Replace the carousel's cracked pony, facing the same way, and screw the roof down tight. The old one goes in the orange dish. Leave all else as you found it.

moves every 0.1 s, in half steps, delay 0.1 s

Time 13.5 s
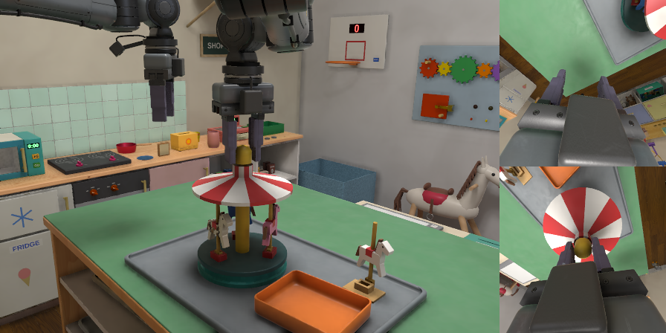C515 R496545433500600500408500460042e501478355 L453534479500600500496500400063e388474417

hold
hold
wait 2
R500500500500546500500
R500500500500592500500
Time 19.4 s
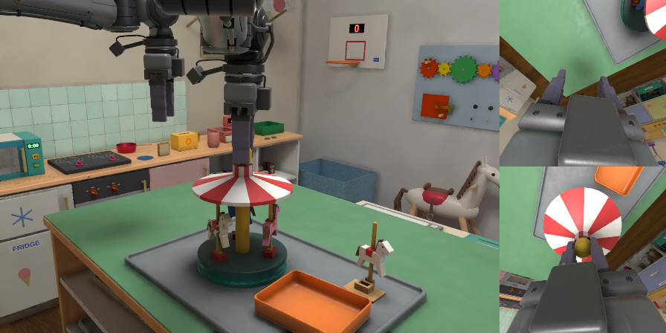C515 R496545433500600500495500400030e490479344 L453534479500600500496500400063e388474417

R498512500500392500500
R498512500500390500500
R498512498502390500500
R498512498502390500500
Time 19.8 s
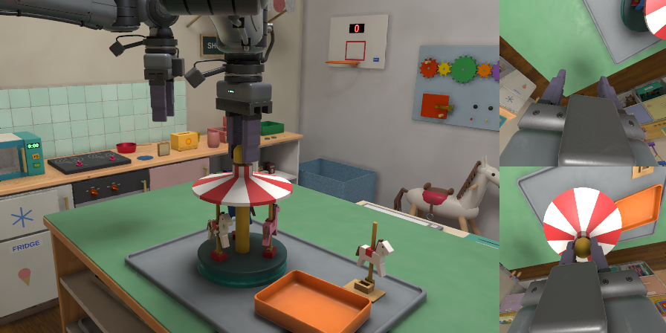C515 R496545433500600500570500429030e490479343 L453534479500600500496500400063e388474417

R498512498500390500500
R498512498500390500500
R500512498500390500500e517500518
R500512498500390500500e522500521
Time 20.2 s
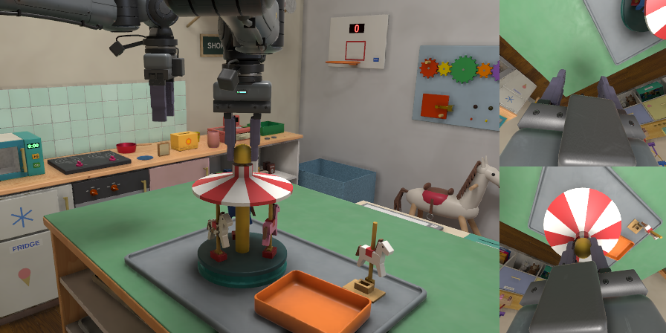C515 R496544433500600500600500504030e492479344 L453534479500600500496500400063e388474417

R500512498500392500500
R500512498500392500500
R500512498500390500500
R500512498500390500500
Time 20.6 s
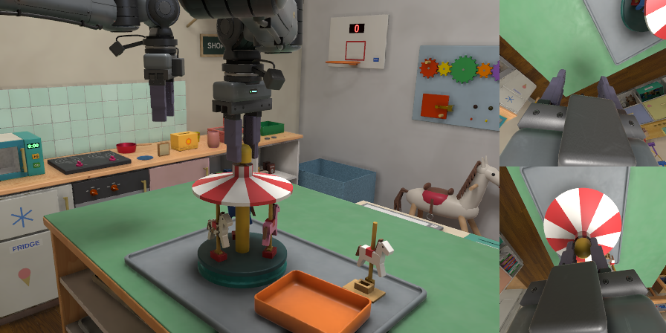C515 R496544433500600500564500577030e494479349 L453534479500600500496500400063e388474417

R500512498500390500500
R500512498500390500500e536496512
R500512498500390500500e525498499
R500512498500392500500e522498495
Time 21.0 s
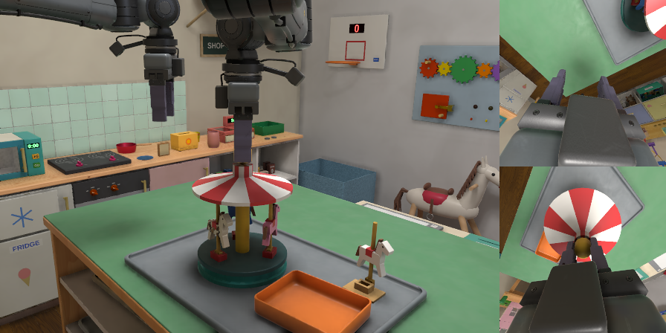C515 R496544433500600500486500599030e498478354 L453534479500600500496500400063e388474417

R500512498500392500500e519498496
R500512498500390500500e522500495
R500512498500390500500e519500496
R500512500500390500500e522500495
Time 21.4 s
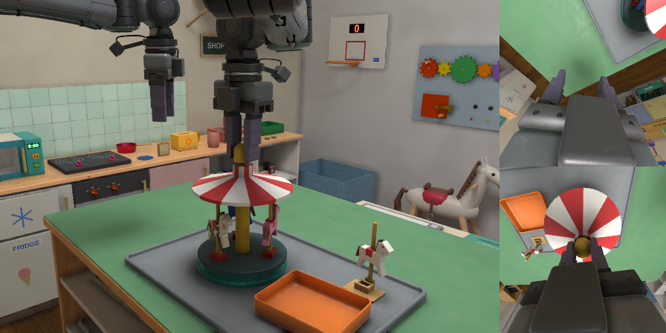C515 R496544433500600500418500557030e498478355 L453534479500600500496500400063e388473417

R500512500500390500500e520498494
R500512500500390500500e522498495
R500512500500398500513e525500499
R500506500500436500500e513500499
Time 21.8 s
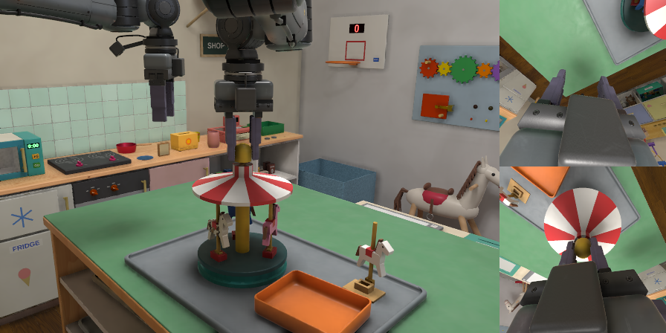C515 R496544433500600500403500478030e498478354 L453534479500600500496500400063e388473417

R500502500
R500500500
hold
hold
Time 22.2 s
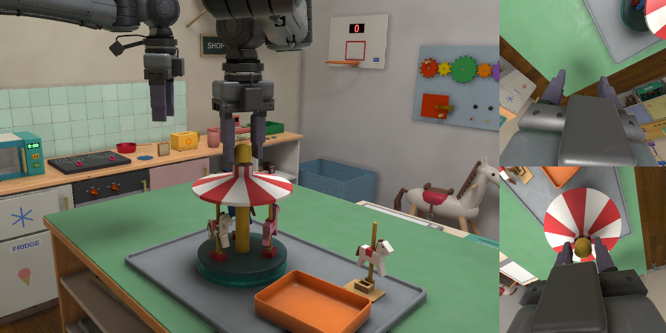C515 R496544433500600500408500460043e498478355 L453534479500600500496500400063e388474417

hold
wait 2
R498500500500546500500
R498500500500592500500
R498502500500606500500
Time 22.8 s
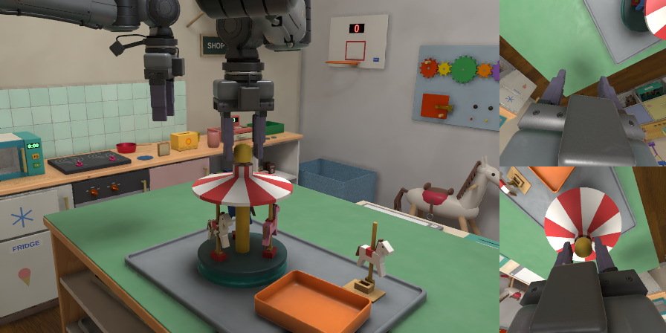C515 R496544433500600500401500484043e497478354 L453534479500600500496500400063e388473417

R502500500500606500500
R502500500502606500500
R500500500502608498500
R500500498500608498500
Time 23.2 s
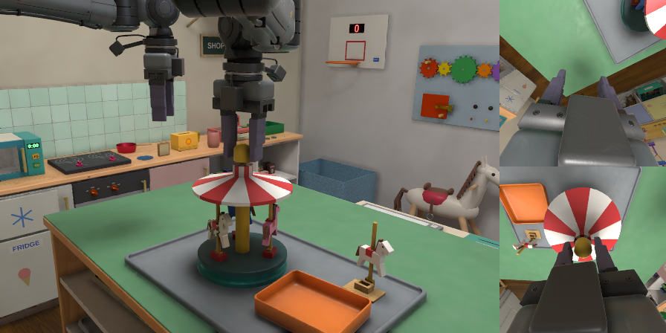C515 R496544433500600500421499562043e493479348 L453534479500600500496500400063e388473417

R500500500500608500500
R500500500500606500500
R500500500500606500500
R500502500500606500500
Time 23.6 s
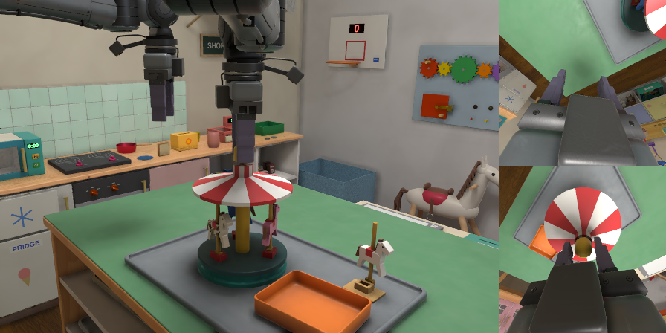C515 R496544433500600500493500600043e491479344 L453534479500600500496500400063e388473417

R500502500500606500500
R500500500500608500500
R500500500500608500500
R500500500500606500500
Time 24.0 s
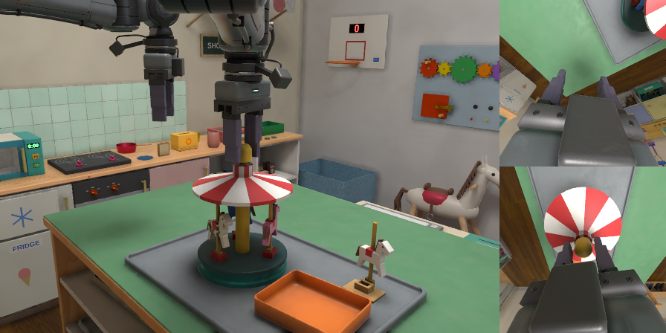C515 R496544433500600500569500572043e490478343 L453534479500600500496500400063e388473417

R500500500500606500500
R500500500500608500500
R500500500498608500500
R502500500498608500500
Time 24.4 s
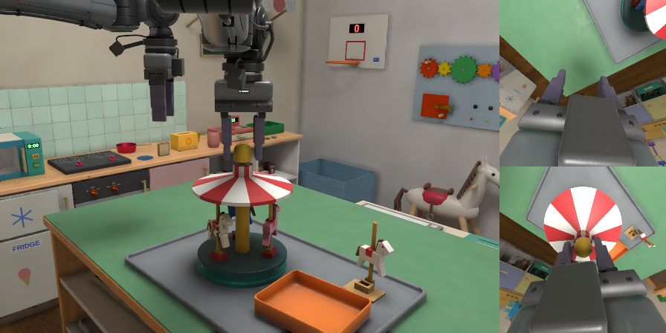C515 R496544432500600500600500497043e490479343 L453534479500600500496500400063e388473417

R502500502500606500500e495502521
R500500500500606500500
R498500500500606500500
R500500500500606500500
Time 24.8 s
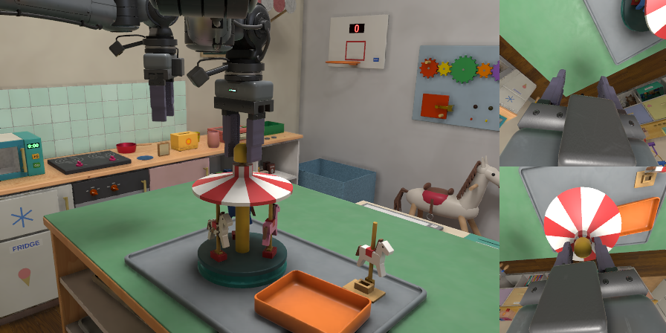C515 R496544433499600500565501424043e488479347 L453534479500600500496500400063e388474417

R500500500498608500500
R500500500498608500500
R500500500500606500500e489498520
R500502498500608500500e494500507
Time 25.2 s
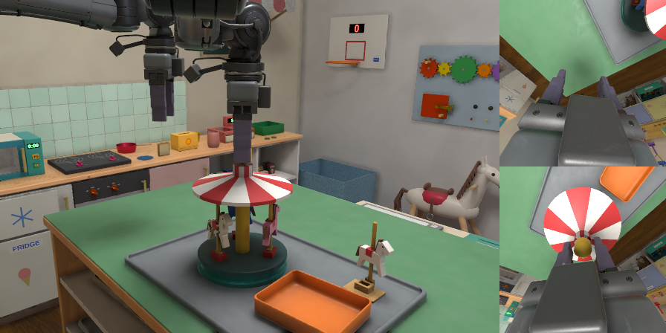C515 R496544433500600500487500401043e486479353 L453534479500600500496500400063e388474417

R500502498498608500500e502500500
R502500500500606500500e504498499
R502500500500606500500e500500498
R498500500500608500500e500500502
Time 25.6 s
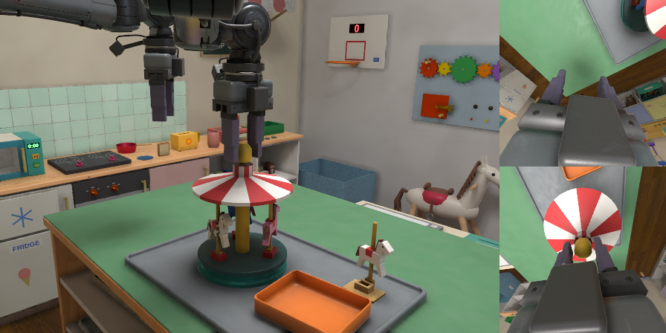C515 R496544433500600500418500442043e485479354 L453534479500600500496500400063e388474417

R500500500500608500500e497498503
R500500500500608500500e498498502
R500500500500604500473e500498502
R500500500500578500500
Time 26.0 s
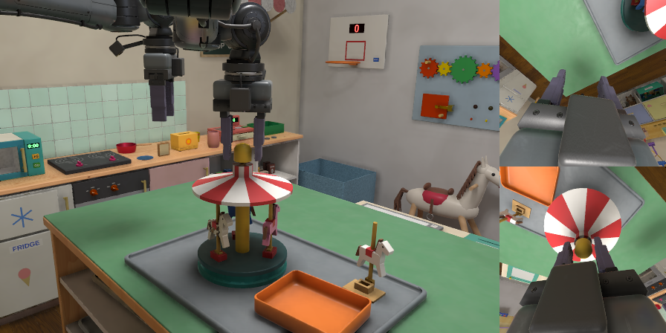C515 R496544432500600500402500521043e485479354 L453534479500600500496500400063e388474417

R500500500500546500500e499500504
R498500500500522500500
hold
hold
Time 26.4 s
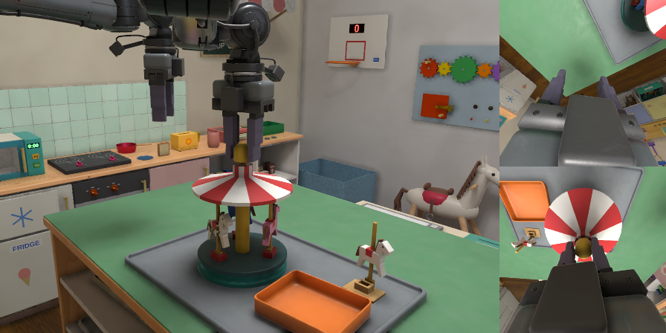C515 R496544433500600500414500551031e485479355 L453534479500600500496500400063e388474417

hold
hold
hold
R502506500500484500500
R502512500500464500500
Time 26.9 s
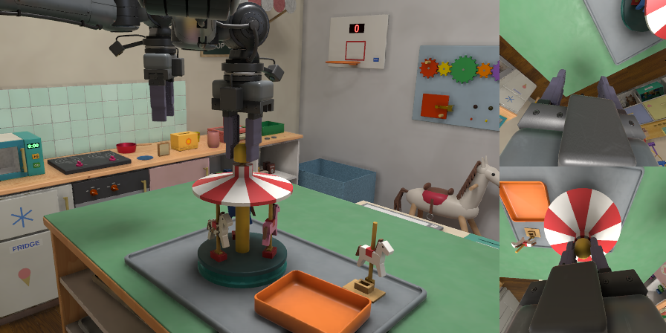C515 R496544433500600500414500550030e485479355 L453534479500600500496500400063e388474417

R502512500500434500500
R502512500500406500500
R500512500500392500500
R500512500500390500500
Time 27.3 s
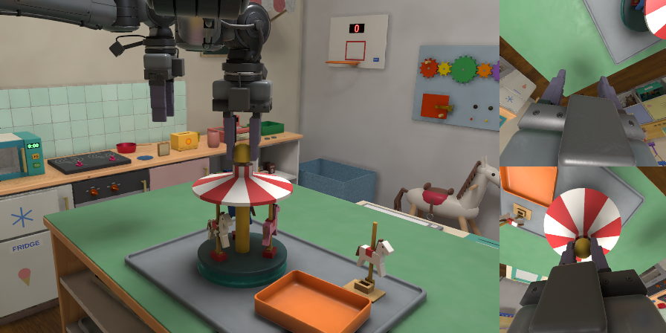C515 R496544433500600500400500505030e487479351 L453534479500600500496500400063e388474417

R500512500500390500500
R500512500500390500500
R498512500500390500500
R498512500500390500500
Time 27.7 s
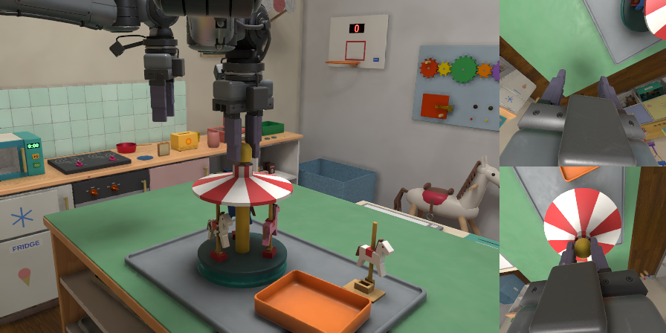C515 R496544433500600500429500429030e489479346 L453534479500600500496500400063e388474417

R498512500500390500500
R498512500500390500500
R498512500500390500500
R498512498500390500500
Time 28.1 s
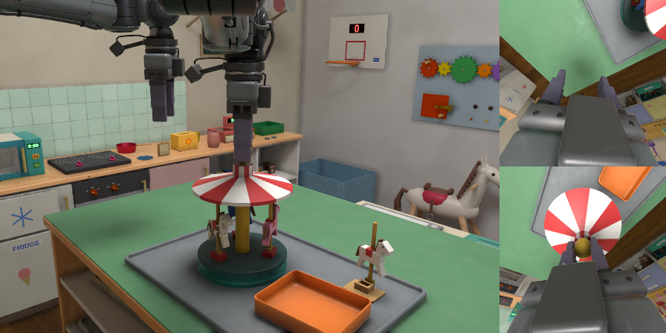C515 R496544433500600500505500400030e490479344 L453534479500600500496500400063e388474417

R498512498500390500500
R498512498500390500500
R499512496500390500500
R499512496500390500500
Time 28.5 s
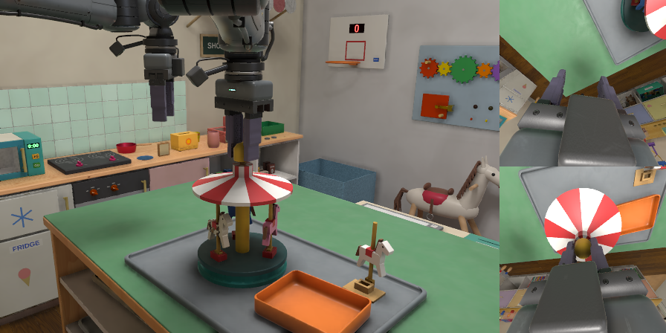C515 R496544433500600500577500436030e491479343 L453534479500600500496500400063e388474417

R499512496500390500500
R501512496500390500500e517500516
R501512496500390500500
R501512496500390500500
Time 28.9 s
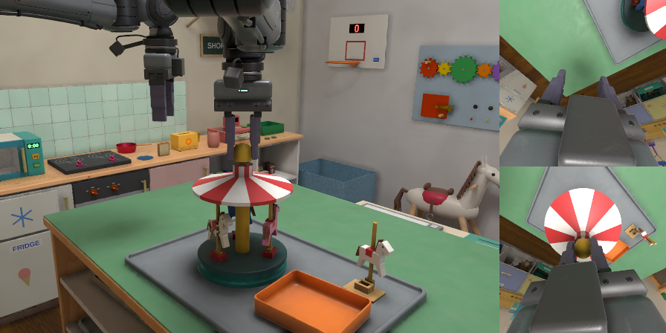C515 R496544433500600500599500514030e492479346 L453534479500600500496500400063e388474417

R501512496500390500500
R501512496500390500500
R501512496500390500500
R503512497500390500500
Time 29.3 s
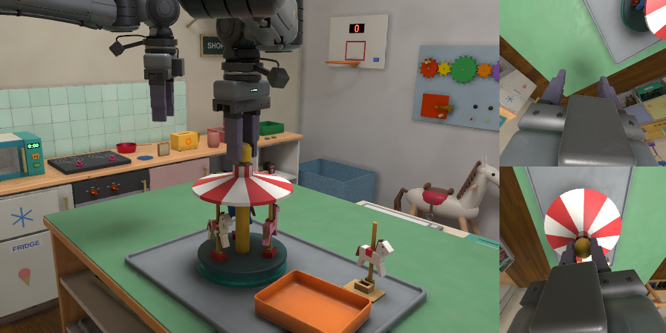C515 R495544433500600500556500583030e495479350 L453534479500600500496500400063e388474417

R503512497500390500500e528498512
R503512497500390500500e516498500
R500510498500390500500e520498494
R500510498500390500500e519498496
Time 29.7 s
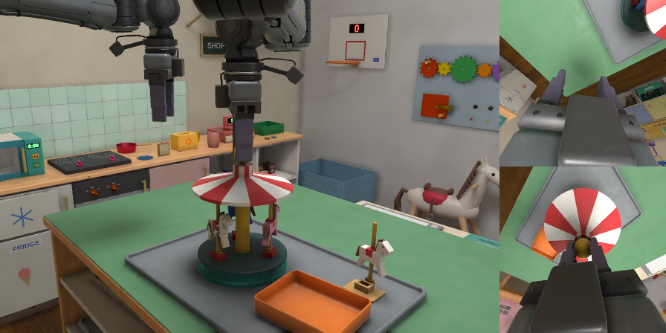C515 R496544433500600500476500597030e497479354 L453534479500600500496500400063e388474417

R500510498500390500500e517500496
R500510498500390500500e515500497
R500510498500390500500e517498496
R500510500500390500500e515498497
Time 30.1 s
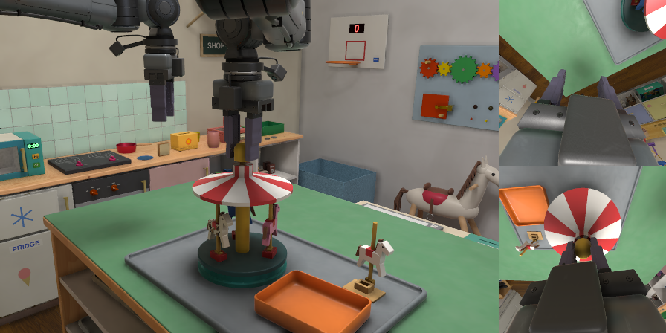C515 R496544433500600500412500548030e497479354 L453534479500600500496500400063e388474417

R500510500500390500500e516498500
R500510500500398500500e520498502
R500510500500436500500e520498500
R498510500500476500500
